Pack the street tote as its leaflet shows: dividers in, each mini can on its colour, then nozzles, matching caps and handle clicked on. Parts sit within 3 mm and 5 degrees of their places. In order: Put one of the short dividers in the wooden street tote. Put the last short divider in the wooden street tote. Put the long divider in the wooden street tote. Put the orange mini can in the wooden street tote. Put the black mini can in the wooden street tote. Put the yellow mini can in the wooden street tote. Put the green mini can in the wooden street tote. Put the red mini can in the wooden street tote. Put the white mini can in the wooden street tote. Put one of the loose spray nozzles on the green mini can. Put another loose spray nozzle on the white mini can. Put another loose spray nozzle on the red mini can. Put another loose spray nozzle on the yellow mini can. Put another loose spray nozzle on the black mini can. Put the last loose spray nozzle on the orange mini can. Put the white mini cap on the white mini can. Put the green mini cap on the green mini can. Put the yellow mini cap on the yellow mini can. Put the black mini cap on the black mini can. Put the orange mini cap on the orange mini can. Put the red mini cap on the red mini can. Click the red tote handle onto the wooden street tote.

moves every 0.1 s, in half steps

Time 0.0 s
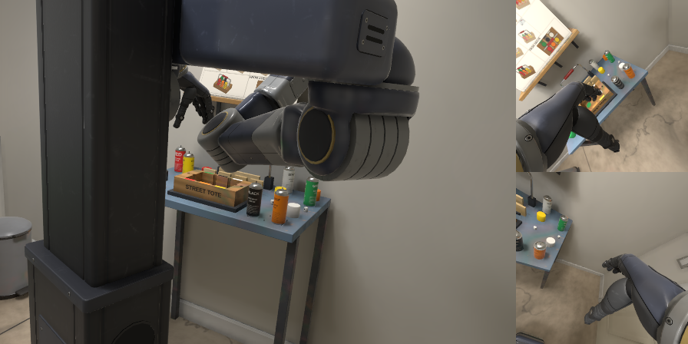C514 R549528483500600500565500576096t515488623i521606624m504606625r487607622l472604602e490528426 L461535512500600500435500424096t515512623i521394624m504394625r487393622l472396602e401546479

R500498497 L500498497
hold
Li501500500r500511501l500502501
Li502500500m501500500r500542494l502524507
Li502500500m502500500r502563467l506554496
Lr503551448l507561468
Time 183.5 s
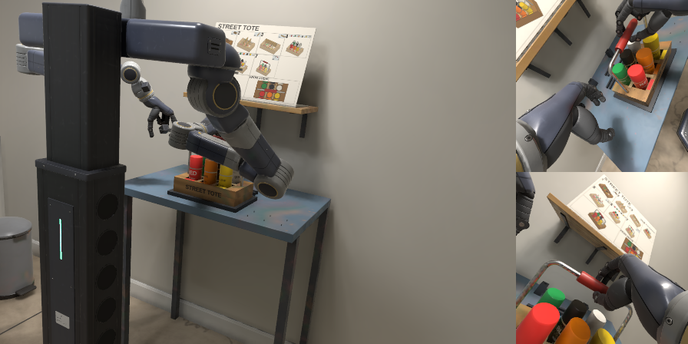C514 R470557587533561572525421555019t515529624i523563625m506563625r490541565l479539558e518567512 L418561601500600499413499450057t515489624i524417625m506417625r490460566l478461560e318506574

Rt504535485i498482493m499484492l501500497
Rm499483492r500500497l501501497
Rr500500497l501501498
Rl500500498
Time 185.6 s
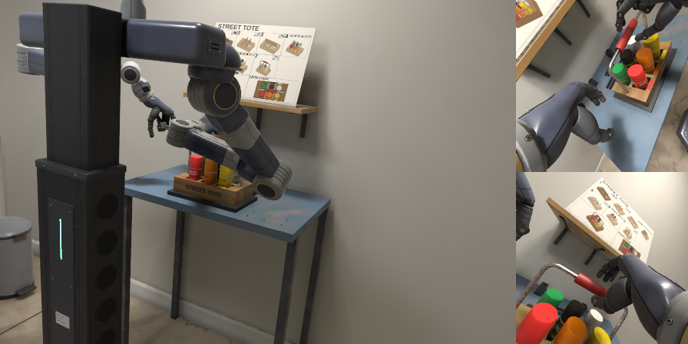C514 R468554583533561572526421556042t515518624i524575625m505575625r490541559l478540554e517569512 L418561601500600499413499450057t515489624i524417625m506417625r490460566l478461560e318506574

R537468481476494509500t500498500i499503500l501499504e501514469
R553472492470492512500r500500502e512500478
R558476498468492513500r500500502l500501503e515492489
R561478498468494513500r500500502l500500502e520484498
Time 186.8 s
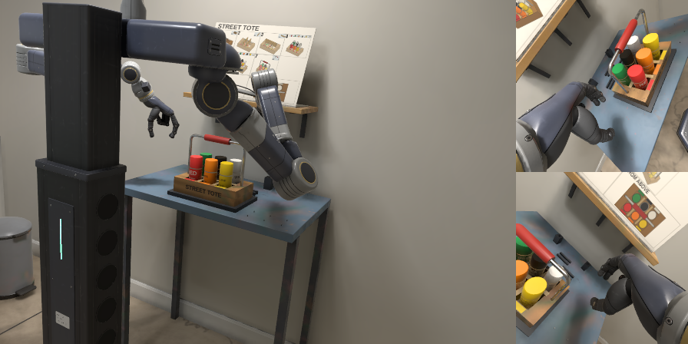C514 R511548572503598518517482597047t515516624i523577625m506578625r490541566l478539559e531561493 L418561601500600499413499450057t515489624i524417625m506417625r490460566l478461560e318507574

R545508480484488504500
R523504489490494501500
hold
R499500499500500500500
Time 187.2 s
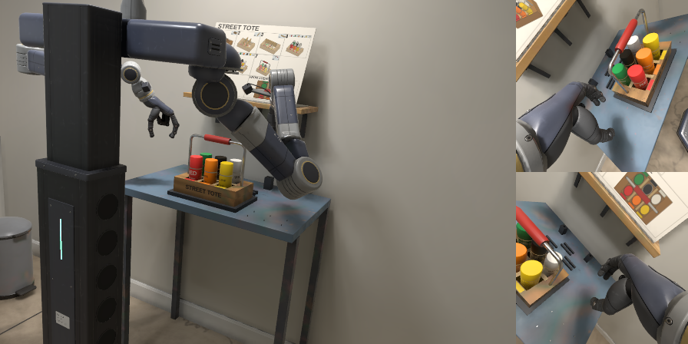C514 R517550569501599510512490599047t515516624i523577625m506578625r490541566l478539559e533560491 L418561601500600499413499450057t515489624i524417625m506417625r490460566l478461560e318507574

hold
hold
hold
hold
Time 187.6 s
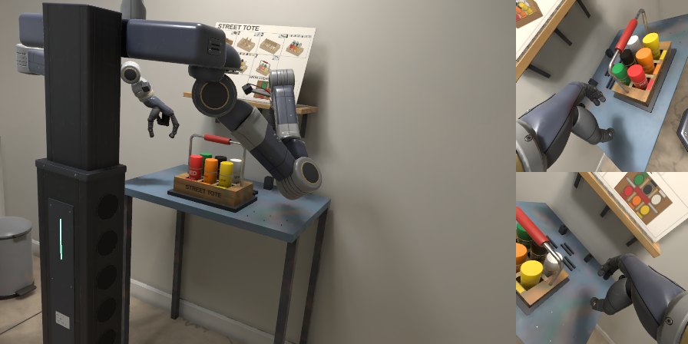C514 R517550569501599510512490599047t515516624i523577625m506578625r490541566l478539559e532560491 L418561601500600499413499450057t515489624i524417625m506417625r490460566l478461560e318507574

hold
hold
hold
hold
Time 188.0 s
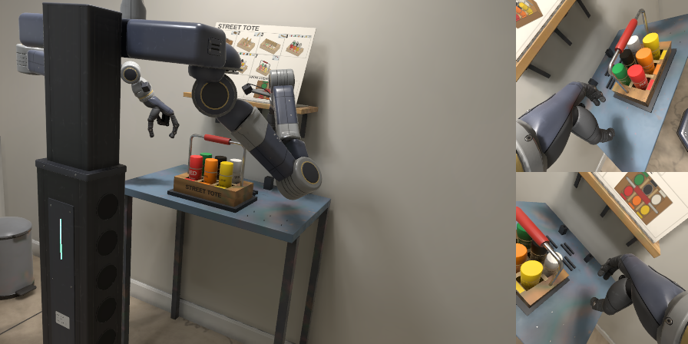C514 R517550569501599510512490599047t515516624i523577625m506578625r490541566l478539559e532560491 L418561601500600499413499450057t515489624i524417625m506417625r490460566l478461560e318507574

done
